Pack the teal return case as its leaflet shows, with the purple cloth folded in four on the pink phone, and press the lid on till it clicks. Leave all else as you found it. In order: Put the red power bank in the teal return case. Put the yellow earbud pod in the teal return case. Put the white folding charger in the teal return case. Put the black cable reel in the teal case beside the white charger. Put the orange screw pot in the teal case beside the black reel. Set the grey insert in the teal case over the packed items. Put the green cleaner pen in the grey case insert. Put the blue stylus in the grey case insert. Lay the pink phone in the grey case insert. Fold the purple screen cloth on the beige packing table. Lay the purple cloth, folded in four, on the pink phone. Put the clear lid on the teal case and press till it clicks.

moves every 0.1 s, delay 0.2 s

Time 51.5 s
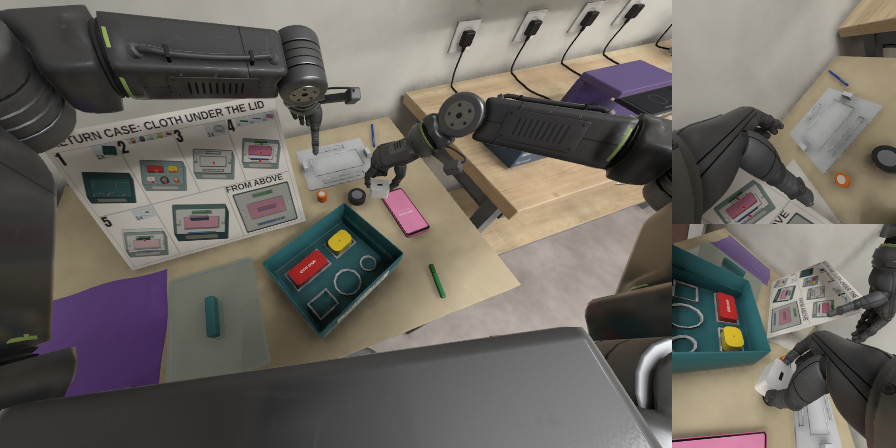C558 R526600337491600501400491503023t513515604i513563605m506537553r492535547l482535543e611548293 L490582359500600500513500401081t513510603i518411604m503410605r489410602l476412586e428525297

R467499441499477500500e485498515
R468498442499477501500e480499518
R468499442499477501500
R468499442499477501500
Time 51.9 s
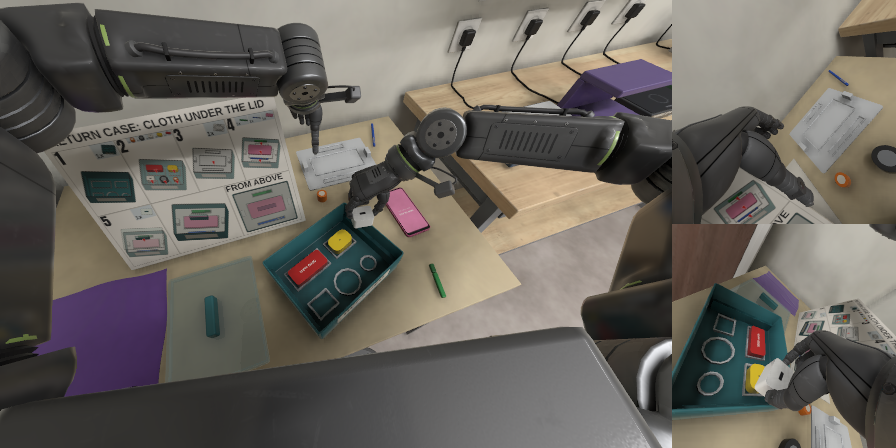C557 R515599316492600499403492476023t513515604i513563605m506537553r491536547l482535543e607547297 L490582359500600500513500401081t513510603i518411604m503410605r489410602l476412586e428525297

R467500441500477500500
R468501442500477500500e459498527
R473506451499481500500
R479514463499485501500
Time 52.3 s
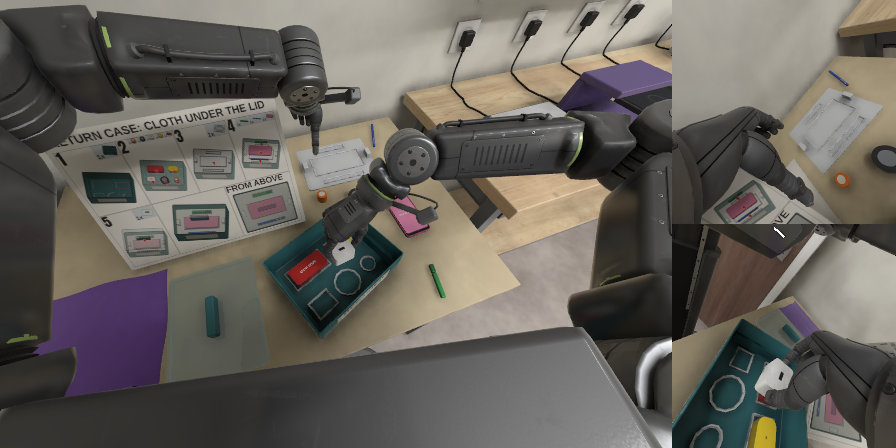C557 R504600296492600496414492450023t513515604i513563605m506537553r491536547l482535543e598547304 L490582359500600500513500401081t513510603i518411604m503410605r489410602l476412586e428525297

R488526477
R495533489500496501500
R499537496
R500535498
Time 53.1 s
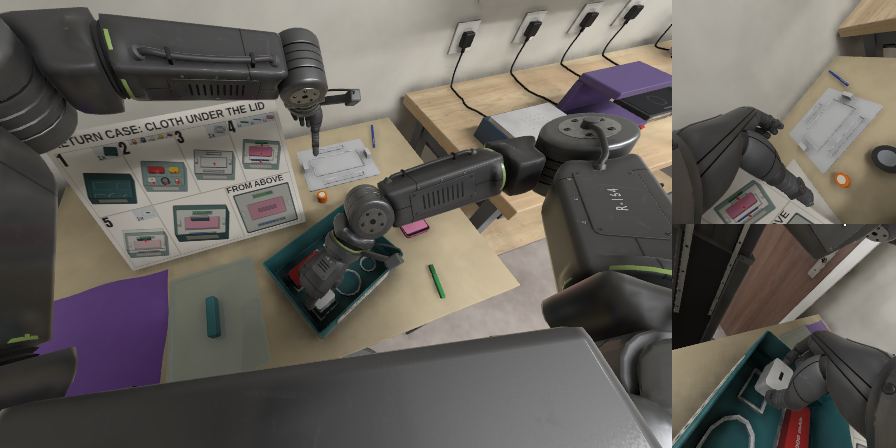C557 R496617281493600494426491433023t513515604i513563605m506537553r491536547l482535543e585557312 L490583359500600500513500401081t513510603i518411604m503410605r489410602l476412586e428525297

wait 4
R500500499
R501500499
hold
hold
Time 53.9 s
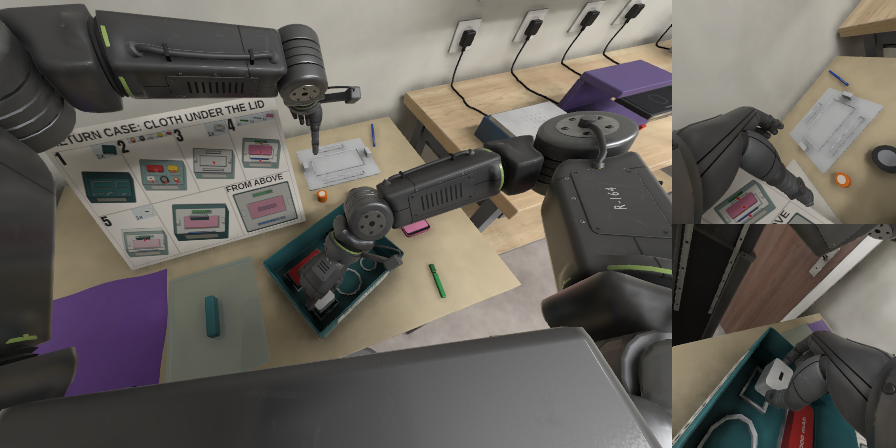C557 R496617281493600494426491433023t513515604i513563605m506537553r491536547l482535543e584556312 L490582359500600500513500401081t513510603i518411604m503410605r489410602l476412586e428525297

hold
R500508499500500499500
R501515499
R501517499
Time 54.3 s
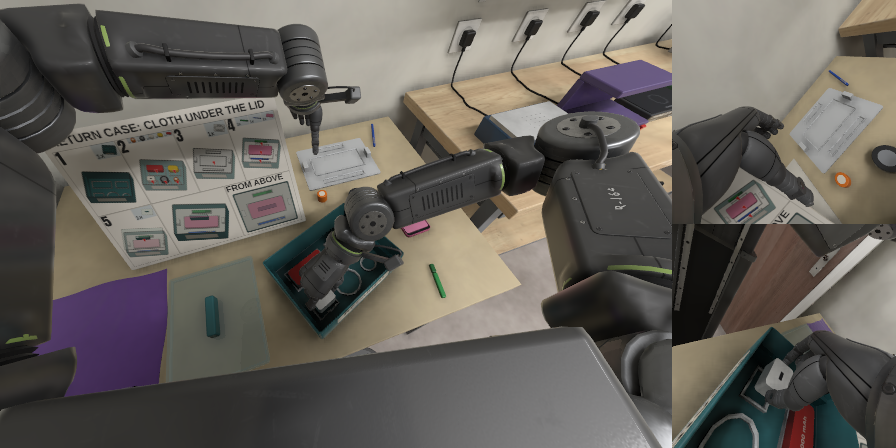C557 R496618281493600494426491433023t513515604i513563605m506537553r491536547l482535543e585556312 L490582359500600500513500401081t513510603i518411604m503410605r489410602l476412586e428525297

R501513500
R500510499
R500508499
hold
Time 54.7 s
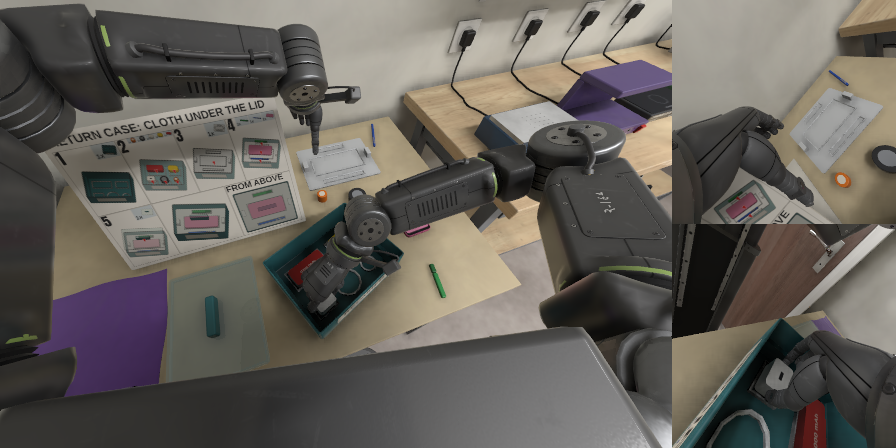C558 R496623282494600494426491433023t513515604i513563605m506537553r491536547l482535543e584559312 L490582359500600500513500401081t513510603i518411604m503410605r489410602l476412586e428525297

R500502499501500500500
hold
hold
hold
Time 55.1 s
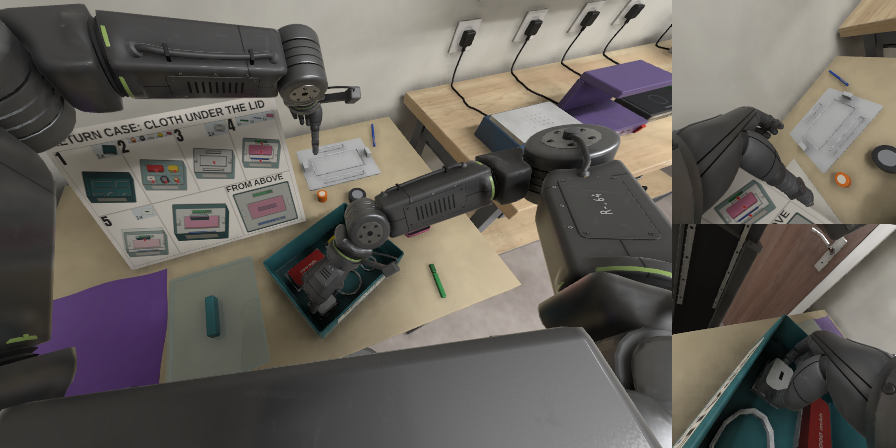C557 R496625282494600495426492433023t513515604i513564605m506537553r491536547l482535543e584560312 L490582359500600500513500401081t513510603i518411604m503410605r489410602l476412586e428525297

Rt501512498i501488498
Rt500501500i500499500
Rt500499500i500501500
Rt500498500i500501500
Rt500498500i500501500
Rt500497500i500502500
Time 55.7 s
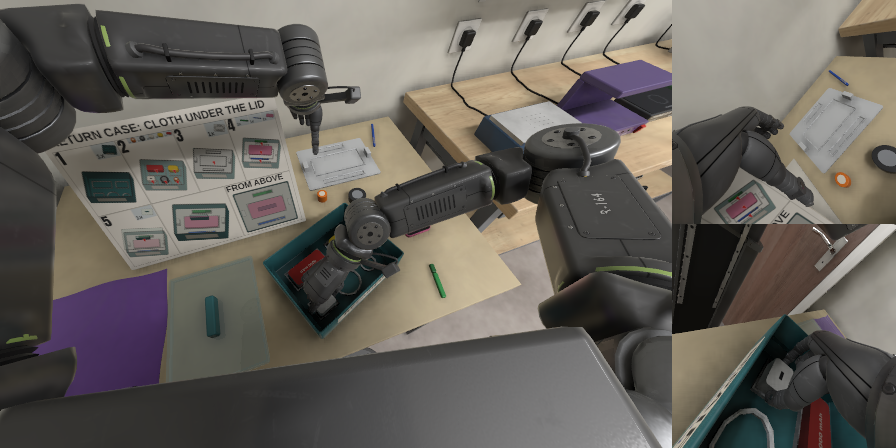C557 R496625282494600495426492433026t513513604i512566606m506537553r491536547l482535543e584560312 L490582359500600500513500401081t513510603i518411604m503410605r489410602l476412586e428525297

Rt500495500i500505500m500499504r500499503l500499503
R500500499t500497500i500503500m500499506
Rm500499506r500499505l501499505
Rm500500505
R499493499m500500504l500500502
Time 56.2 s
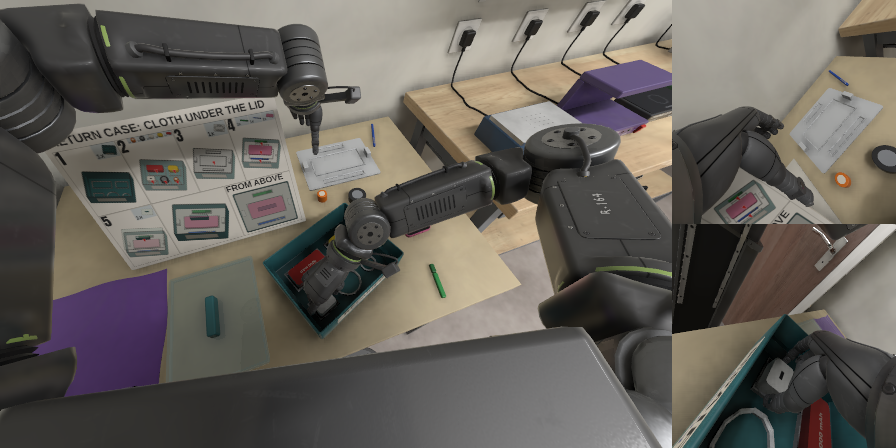C557 R496625282494600495426492433032t513509604i512570606m506536557r491535550l481534545e584560311 L490582359500600500513500401081t513510603i518411604m503410605r489410602l476412586e428525297

R499482499r500500502l500500501
R500467499l500500501e503479501
R500454499r500500502
R502451505500501499500l500500501
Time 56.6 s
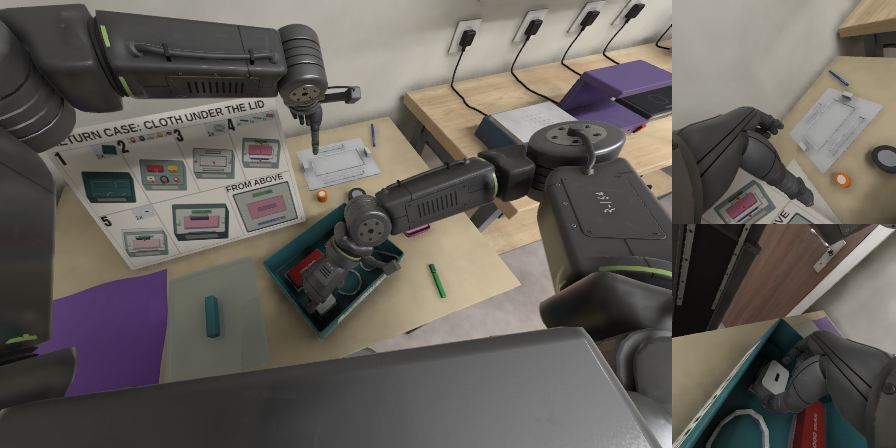C558 R496621282494600495426492433032t513509604i512570606m506536562r491534553l482534548e584559312 L490582359500600500513500401081t513510603i518411604m503410605r489410602l476412586e428525297

R504457516500504499500
R509471532500508499500r500499501
R513485547500511499500e521493489
R517495558500514498500e520498489
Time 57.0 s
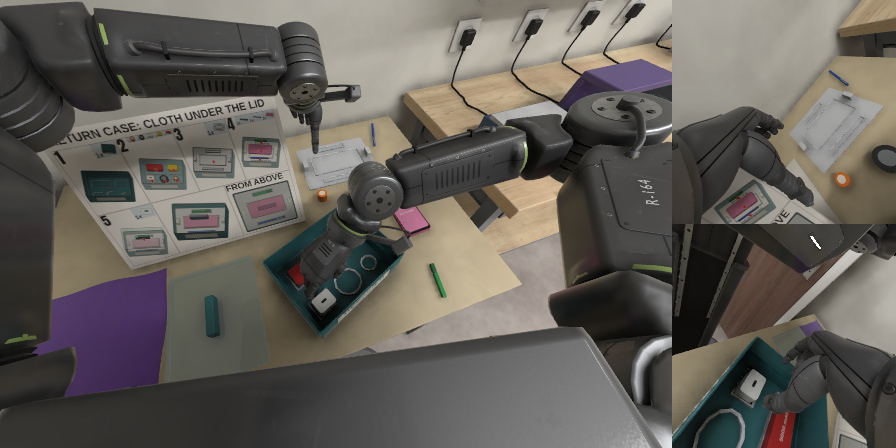C557 R498605285494600496424493436032t513509604i512570606m506536562r491534555l481534549e587549311 L490582359500600500513500401081t513510603i518411604m503410605r489410602l476412586e428524297

R518500563501515498500e515500491
R518501563501516498500e512501492
R518501563501516498500e506502496
R517501563501516497500e504502498
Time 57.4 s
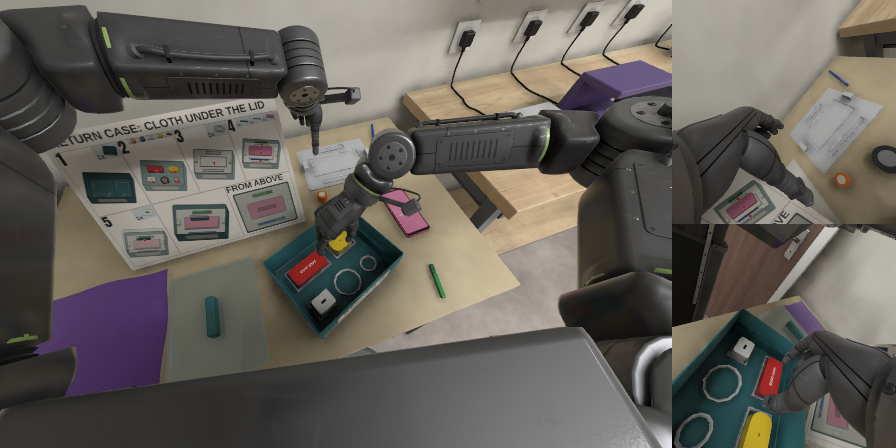C558 R503604306495600496414494449032t513509604i512570606m506536562r491534555l481534549e594549307 L490583359500600500513500401081t513510603i518411604m503410605r489410602l476412586e428525297

R517501564502516497500e498500501
R518501564502516497500e494500504
R518501564502516498500e492501505
R517504561502515498500e488503508
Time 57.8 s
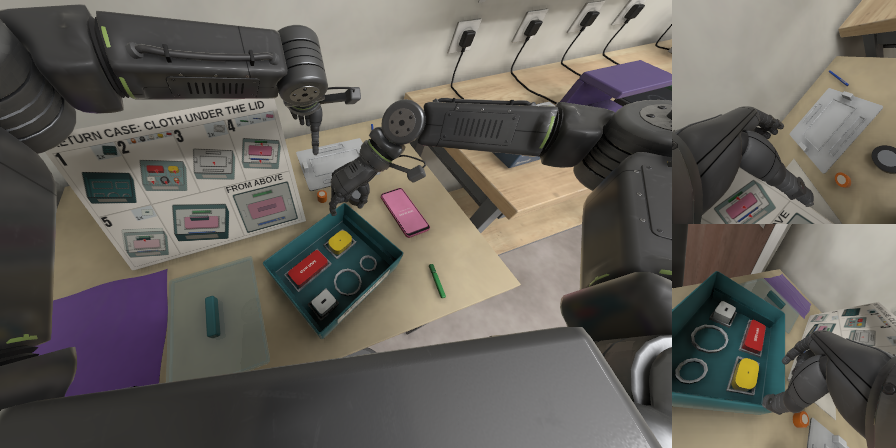C558 R509604329497600497406497467032t513509604i512570606m506536562r491534555l481534549e596549306 L490582359500600500513500401081t513510603i518411604m503410605r489410602l476412586e428525297

R515511557502514498500
R511520544502511498500
R506531526
R503531510501503499500
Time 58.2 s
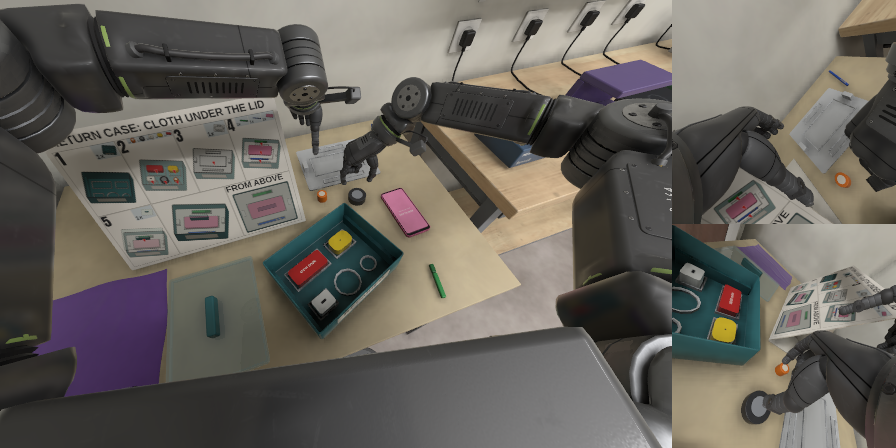C558 R515606350499600498401499484032t513509604i512570606m506536562r491534555l481534549e593550308 L490582359500600500513500401081t513510603i518411604m503410605r489410602l476412586e428525297

R500522502
R500510500
hold
hold
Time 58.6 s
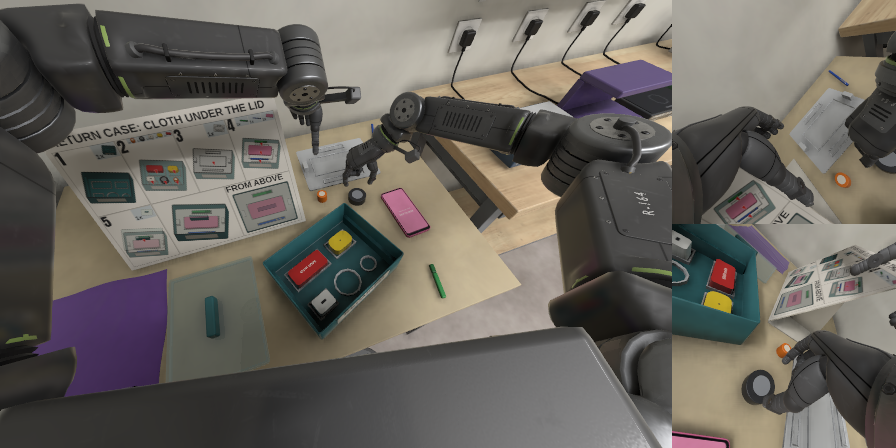C558 R517615355500600499401500488032t513509604i512570606m506536562r491534555l481534549e590555309 L490582359500600500513500401081t513510603i518411604m503410605r489410602l476412586e428525297

hold
R500505498t500497500i500503500
R500511498501500500500t500491500i500509500
R500515499
R500516499501500499500e495506502
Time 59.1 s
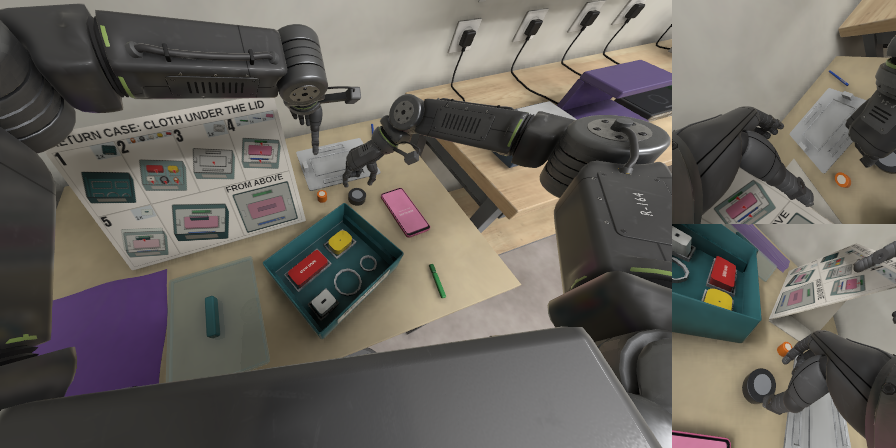C558 R517616355500600499401500488033t513508604i512571606m506536562r491534555l481534549e590556309 L490582359500600500513500401081t513510603i518411604m503410605r489410602l476412586e428525297

R500515499e495505502
R500514499e495505502
R499513499
R499513499
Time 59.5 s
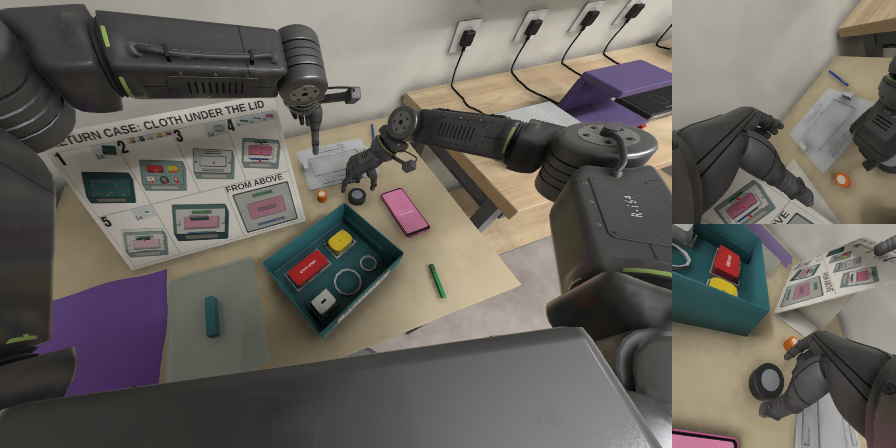C558 R517622355501600500401501488045t513500604i512579606m506536562r491534555l481534549e589558309 L490582359500600500513500401081t513510603i518411604m503410605r489410602l476412586e428525297

R500509498
hold
R500500499
hold
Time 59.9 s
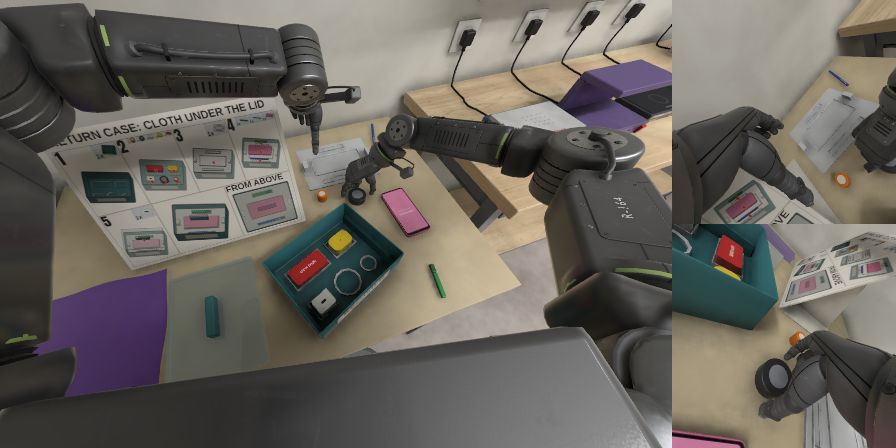C558 R517627355501600500401501488045t513500604i512579606m506536562r491534555l481534549e588560309 L490582359500600500513500401081t513510603i518411604m503410605r489410602l476412586e428525297

hold
Rt500503500i500499500l501499501
Rt500505500i500496500
Rt500505500
Rt500504500i500497500
Rt500504500i500497500
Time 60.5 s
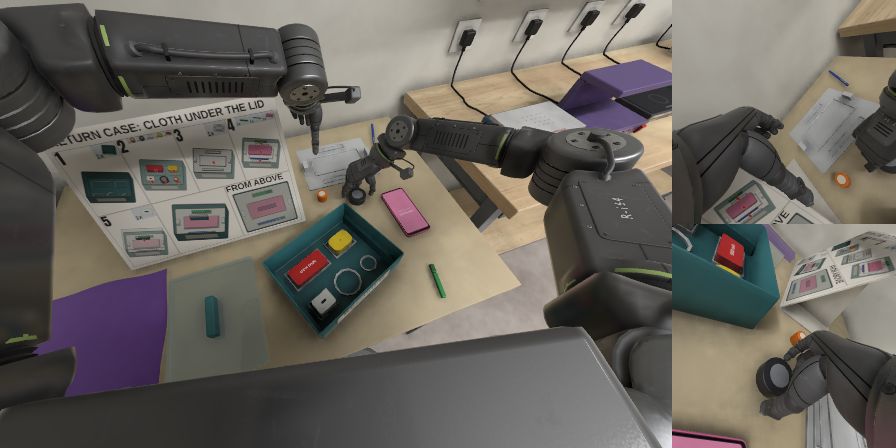C558 R517627355501600500401501488041t513503604i512576606m506536562r491533556l482533550e588560309 L490582359500600500513500401081t513510603i518411604m503410605r489410602l476412586e428525297

Rt500504500i500497500
Rt500504500i500497500
Rt500503500i500497500
Rt500503500i500497500
Rt500504500i500496500
Rt500504500i500496500
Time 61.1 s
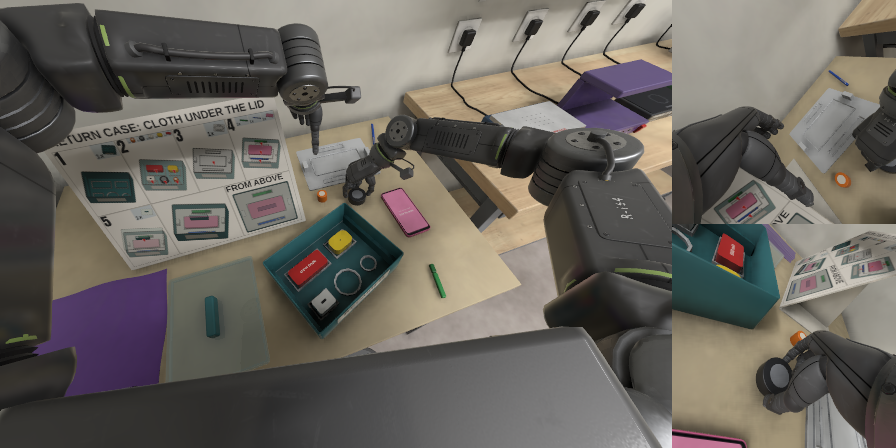C558 R517627355501600500401501488031t513510604i512570606m506536562r491533556l482533550e588560309 L490582359500600500513500401081t513510603i518411604m503410605r489410602l476412586e428525297

Rt500502500i500497500
Rt501511499i501489499m500500498r500501498l500500498
Rt501520497i502481497m500500497r500500497
R499497499t501522496i502478496l501500498
R499488499t502524495i503476495m500500497r500500498l501501498
R499477499r500500498
R500462498m500500497r500500498l500500498
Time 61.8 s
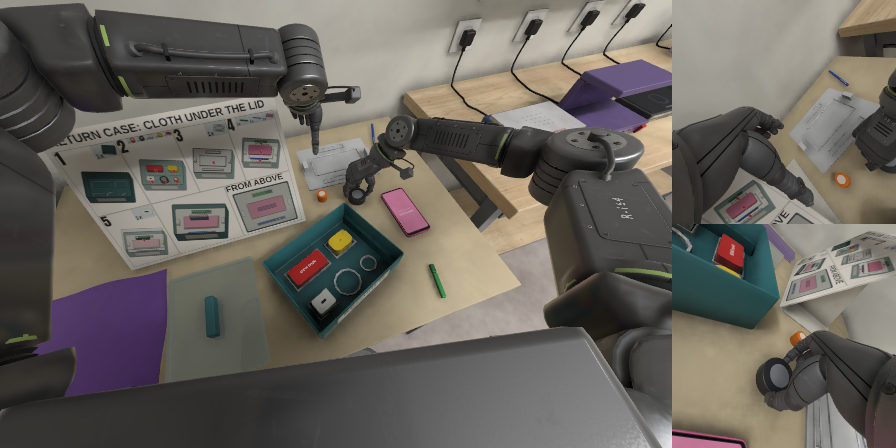C558 R517626355501600500401501488027t512512605i512568605m506536559r491533553l482533548e588560309 L490582359500600500513500401081t513510603i518411604m503410605r489410602l476412586e428525297

R500453498r500500498l500500498e507477498
R499447495e507473498
R498450489500499500500i501476495m500500497r500500498l500500498e507475497
R496464473500495500500e512483493
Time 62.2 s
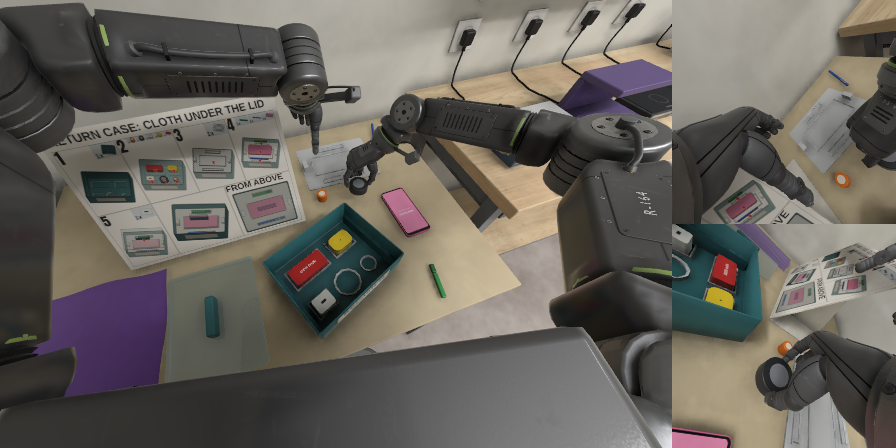C558 R517613355501600501401501488027t512513605i514568606m506536556r492534551l482533546e590554309 L490582359500600500513500401081t513510603i518411604m503410605r489410602l476412586e428524297

R494480456500491500500e513490492
R492493443499488500500m500501499r500501499l500501499e514495491
R491497438499488500500e515497490
R491498436499488500500e513498491
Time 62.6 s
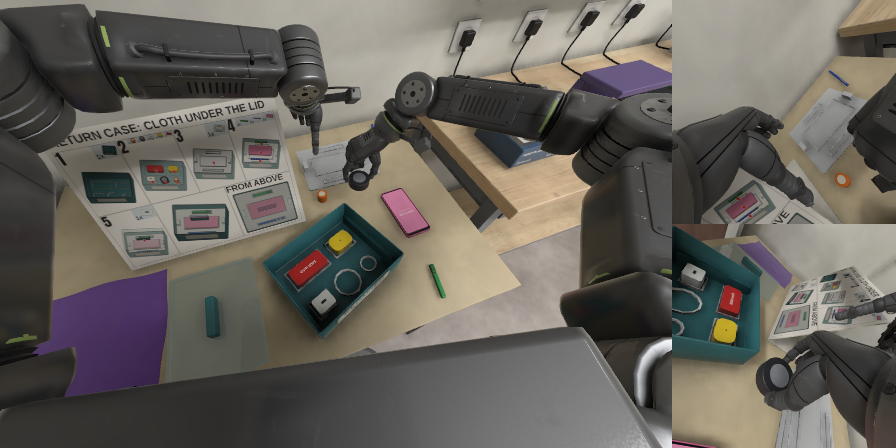C558 R516602345501600501402501481027t513513605i513568605m506536553r492533549l482533544e595547306 L490582359500600500513500401081t513510603i518411604m503410605r489410602l476412586e428524297

R491498436499487500500e510498493
R491499435499487500500m500501500r500501499l500501499e506496495
R491499436499487500500
R491499436499487500500
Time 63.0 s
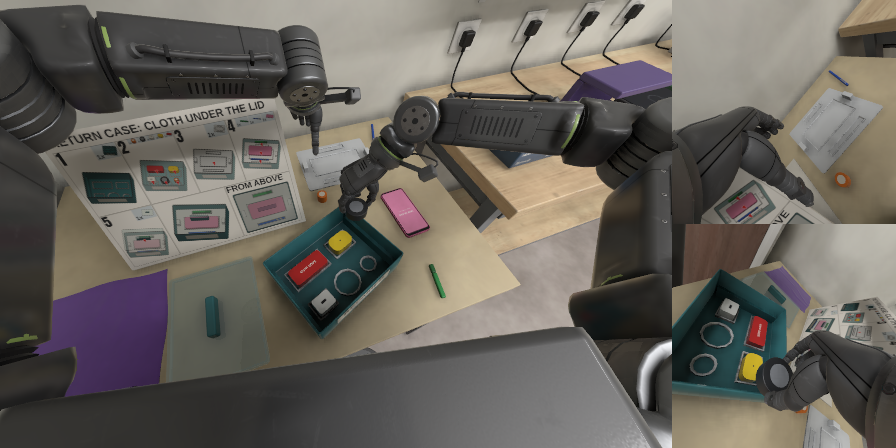C558 R513602323501600501406501467027t513513605i513568605m506537553r492534548l482534543e600547303 L490583359500600500513500401081t513510603i518411604m503410605r489410602l476412586e428525297

R491499438499488500500
R492506448499490500500
R494516462499493500500
R496527479499496501500e494512505
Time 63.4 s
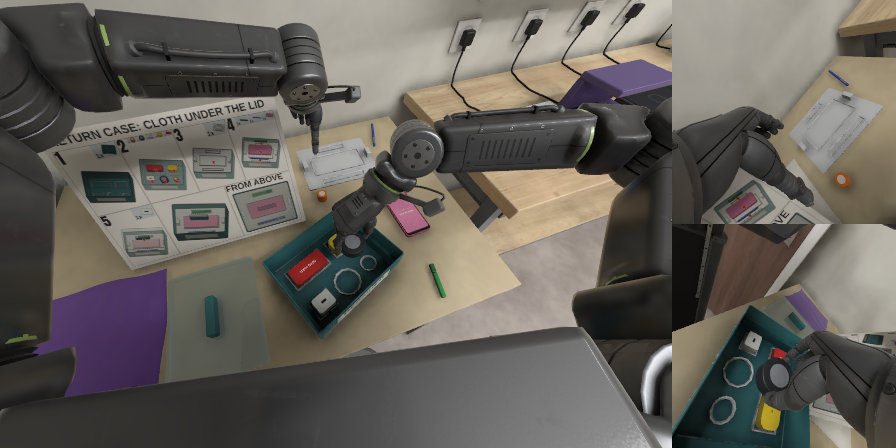C557 R510601301501600501412501453028t513513605i513568605m506538553r492535547l481535543e601545302 L490582359500600500513500401081t513510603i518411604m503410605r489410602l476412586e428525297

R498534490e494514505
R499536496
R500534498
R500524499
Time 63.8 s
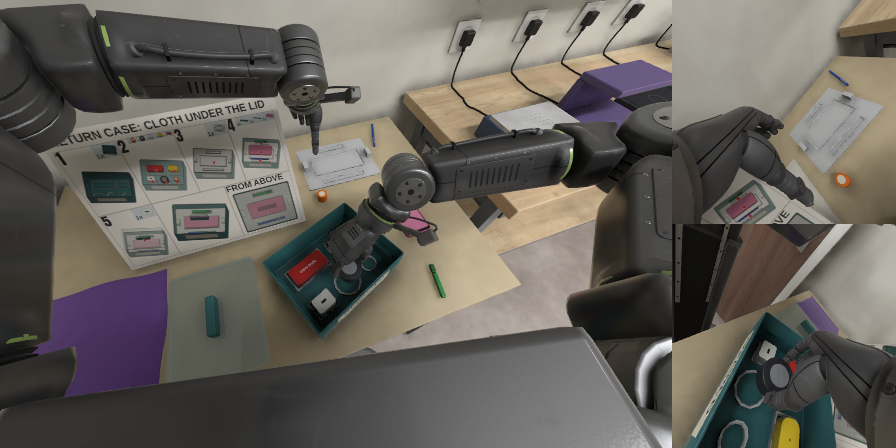C557 R509611294500600500414500449028t513513605i513568605m506538553r492535547l481535543e599548304 L490582359500600500513500401081t513510603i518411604m503410605r489410602l476412586e428525297

R500513499
hold
hold
hold
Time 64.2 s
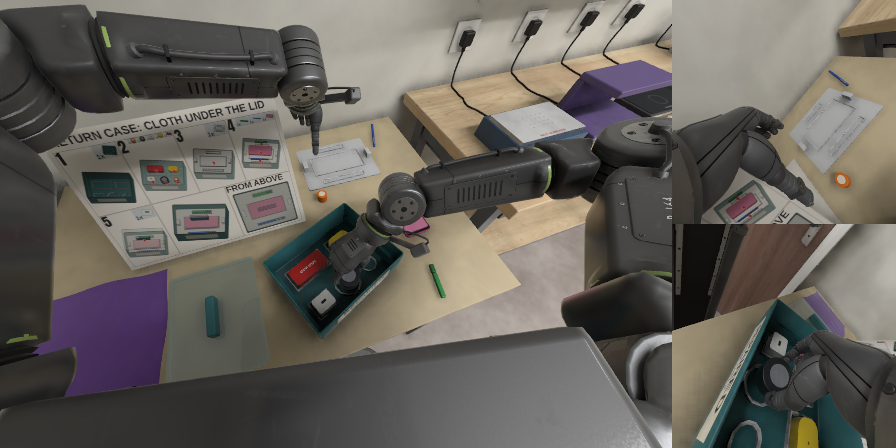C558 R509619294500600500414500449028t513513605i513568605m506538553r492535547l481535543e598553304 L490582359500600500513500401081t513510603i518411604m503410605r489410602l476412586e428525297

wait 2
R500508499
R500515499500499501500
R500517499
R500513499
R500510499
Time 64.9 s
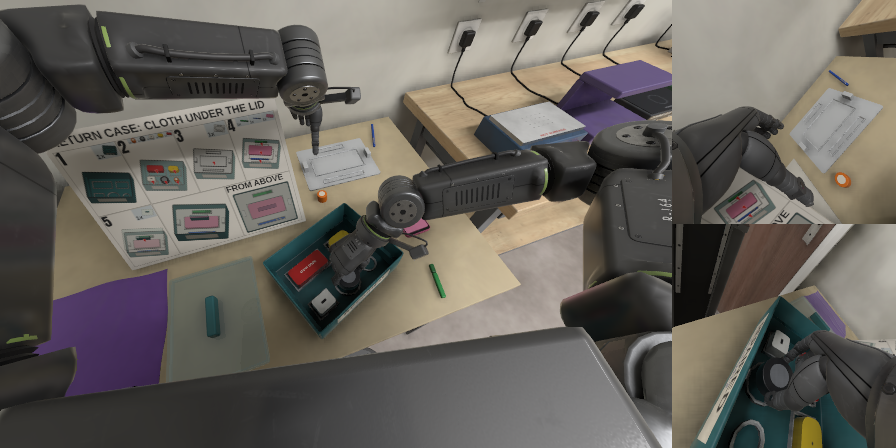C557 R509621294499600500414500449028t513513605i513568605m506538553r492535547l481535543e598555304 L490582359500600500513500401081t513510603i518411604m503410605r489410602l476412586e428525297

R500507499
R500505499
hold
hold
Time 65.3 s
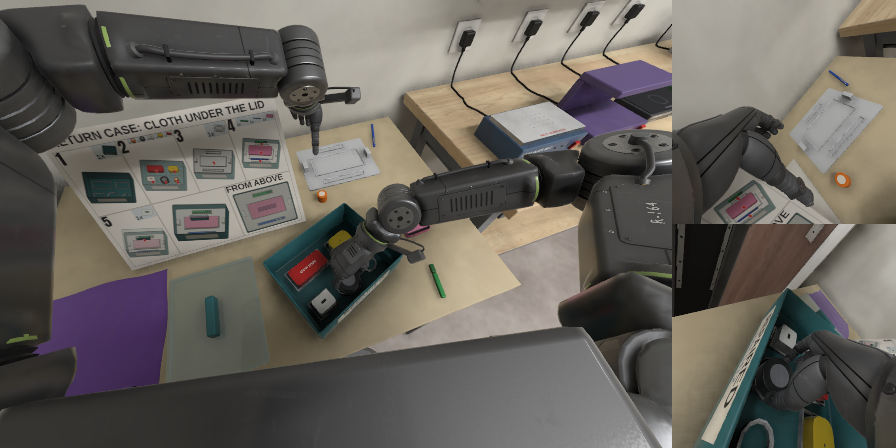C557 R509626294499600500415499448028t513513605i513568605m506538553r492535547l481535543e598557304 L490582359500600500513500401081t513510603i518411604m503410605r489410602l476412586e428525297

hold
Rt501512498i501488498
Rt500499500i500499500
Ri500501500
Rt500499500i500501500
Rt500498500i500502500
Rt500498500i500502500
Rt500494500i500505500m500499503r500499503l500499503
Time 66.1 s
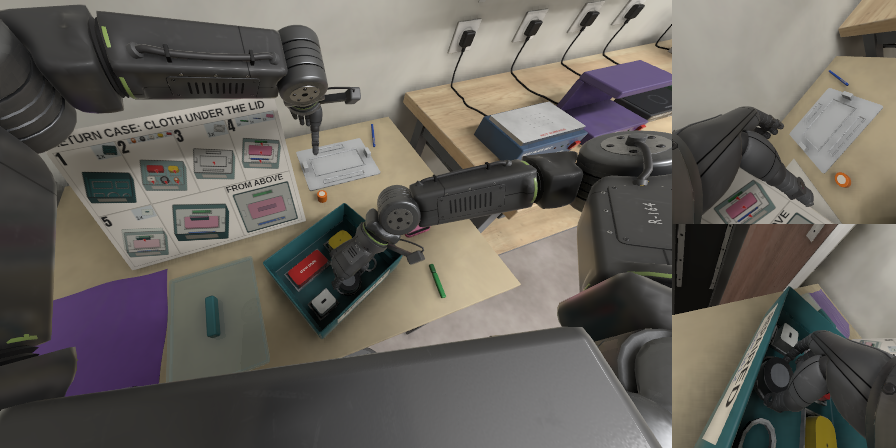C557 R509626294499600500415499448032t512510605i513571605m506538553r492535547l481535543e598558304 L490582359500600500513500401081t513510603i518411604m503410605r489410602l476412586e428525297

Ri500503500m500498506
Rt500497500i500501500m500499506r500498504l501498505
Rm500500505r500500505l500500503
R499493498m500500504r500500504l500500502 L497494503500501500500
R499482498l500500501 L493483512500504500500
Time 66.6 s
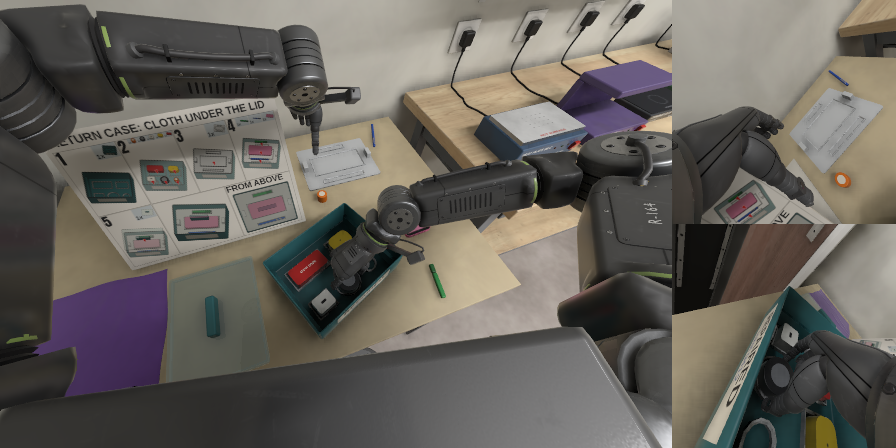C557 R509626294499600500414499448038t512505605i512574605m506536558r492534551l482534546e598558304 L490582359500600500513500401081t513510603i518411604m503410605r489410602l476412586e428525297

R499468499r500500502l501499502e504483499 L490474519500506500500
R499455499r500500501e506476498 L489470523501507500500
R498450504500501500500e504474498 L491475519501506500500e500498499
R496454511500503500500 L494483511e501498500
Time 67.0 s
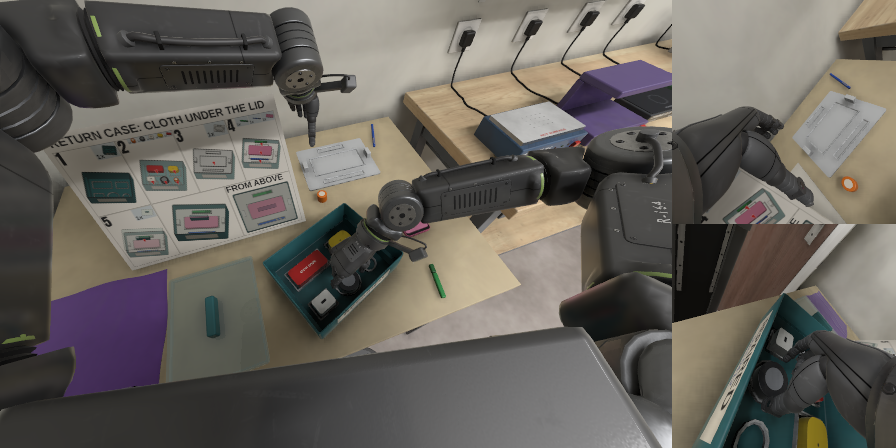C558 R509621294499600500414499448038t512505605i512574605m506536562r492534555l482533549e598555304 L488578363500600499509499400081t513510603i518411604m503410605r489410602l476412586e427524297

R492466525500505500500 L497492504e501499500
R488481542500509499500 Le501500500
R484493555500511499500
R482499561500513500500
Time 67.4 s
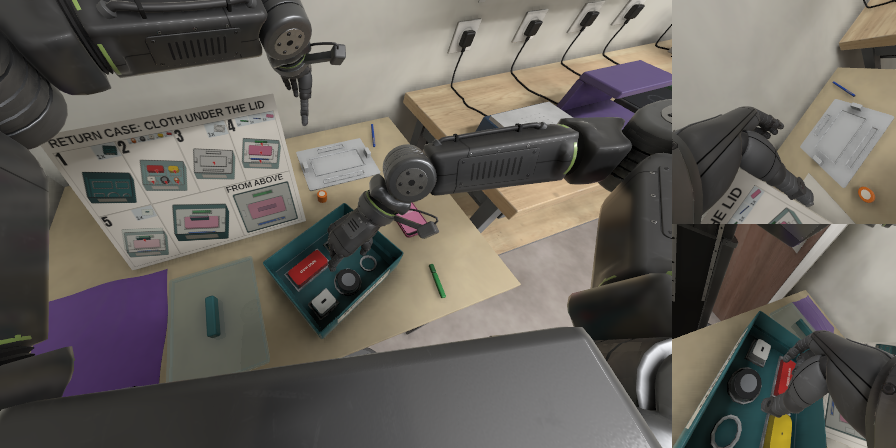C557 R508605298499600501413499451038t512505605i512574605m506536562r492534555l482533550e599547304 L486571368500600500503500400081t513510603i518411604m503410605r489410602l476412586e427523297

R482501562500513500500e475504515
R482501562500513500500e473502515
R482501562501513500500
R482501562501514500500
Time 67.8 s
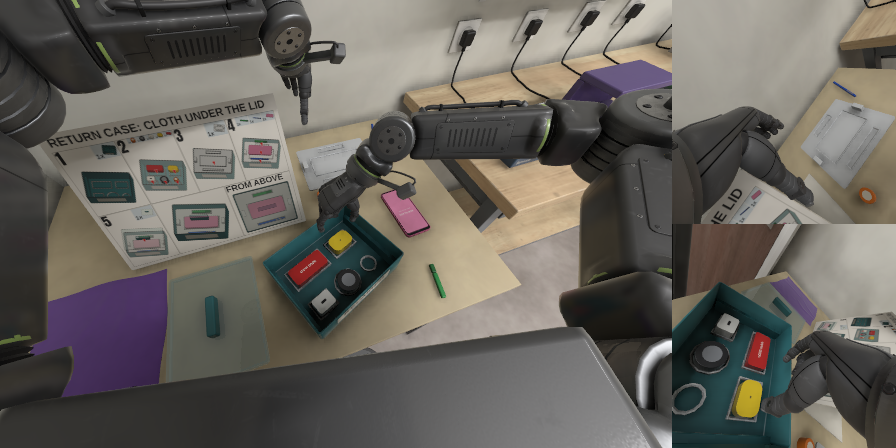C558 R502604318500600500407500464038t512505605i512574605m506536562r492534555l482533550e593547308 L486571368500600500504500400081t513510603i518411604m503410605r489410602l476412586e427523296

R483504561501514500500
R483511559501513499500e464509513 L499499499
R486520548502510499500
R491529531502507499500
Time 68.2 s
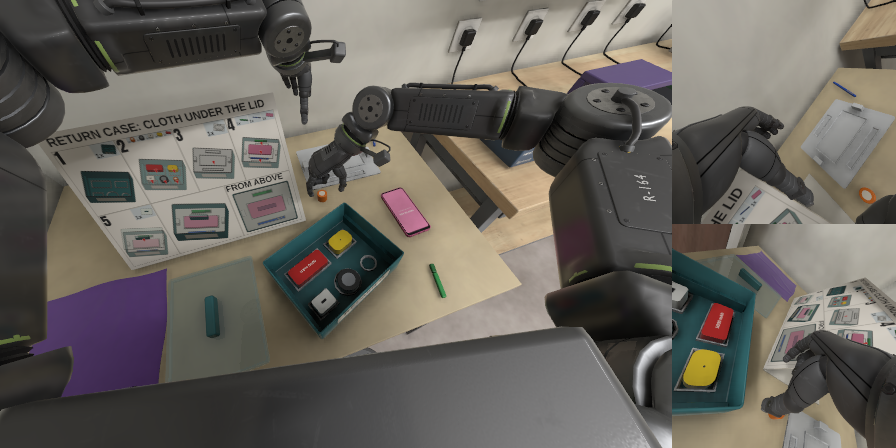C558 R496604341500600499402500479038t512505605i512574605m506536562r492534555l482533550e582548313 L486571368500600500504500400081t513510603i518411604m503410605r489410602l476412586e427523296

R496528515
R499519505
R500509501
hold
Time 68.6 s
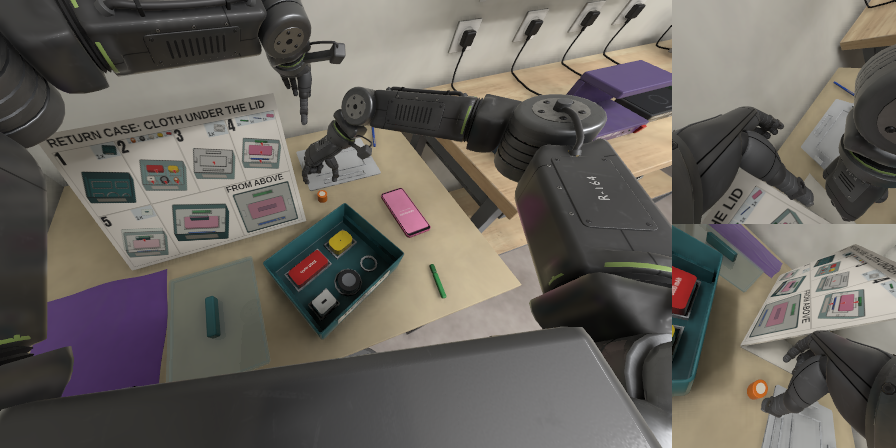C558 R493612354501600499401501489038t512505605i512574605m506536562r492534555l482533550e573553316 L486571368500600500504500400081t513510603i518411604m503410605r489410602l476412586e428523296

hold
hold
hold
hold
hold
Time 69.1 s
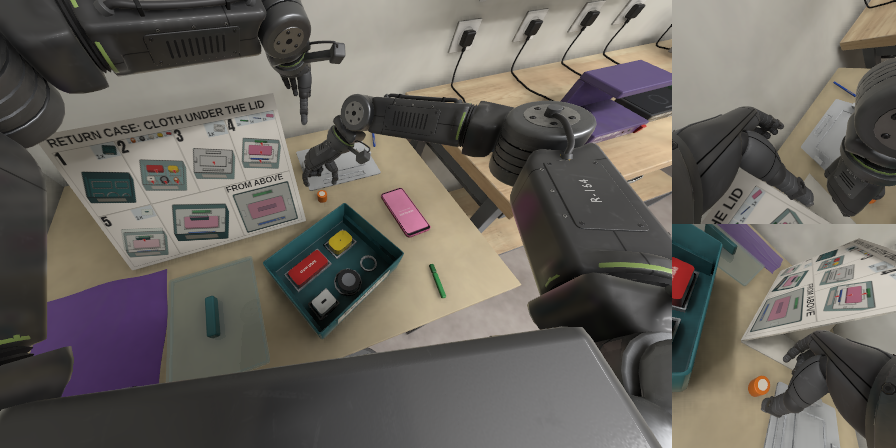C558 R492615355501600500401501489038t512505605i512574605m506536562r492534555l482533550e572555316 L486571368500600500504500400081t513510603i518411604m503410605r489410602l476412586e427523296

L501499499
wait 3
R500510499500500501500t500502500i500498500
R500520499t500504500i500496500
R500524499499501501500i500496500
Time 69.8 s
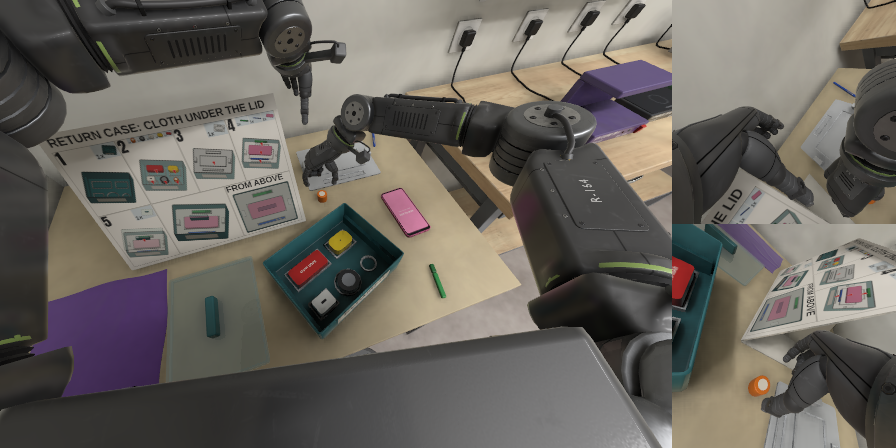C558 R492615355501600500401501489038t512505605i512574605m506536562r492534555l482533550e572555316 L486571368500600500504500400081t513510603i518411604m503410605r489410602l476412586e428523296

R500521499t500504500i500496500
R500517499i500496500
R500514498t501510499i501489499m500500498r500500498l500500499e494506501
R500508498t500501500i500498500m499500500r499500500l500500501
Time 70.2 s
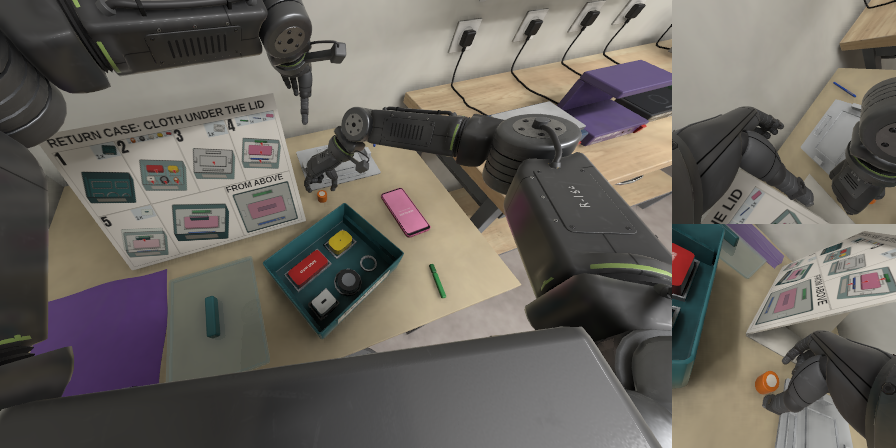C558 R492622355500600499401500490031t513509605i513569605m506536562r492534555l482533550e572560315 L486571368500600500504500400081t513510603i518411604m503410605r489410602l476412586e428523296

Ri500503500m500500501r500500501l500500501
Rr500500501
hold
Rt500499500
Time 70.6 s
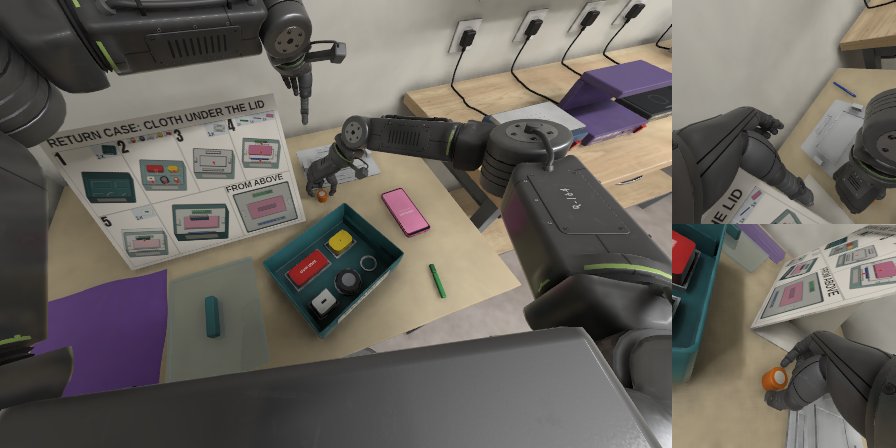C558 R492626355500600499401500490026t513513605i513565605m505536562r491534555l482533550e571561315 L486571368500600500504500400081t513510603i518411604m503410605r489410602l476412586e428523296

Rt500504500i500497500
Rt500506500i500495500
Ri500495500
Rt500505500i500495500
Rt500504500i500495500
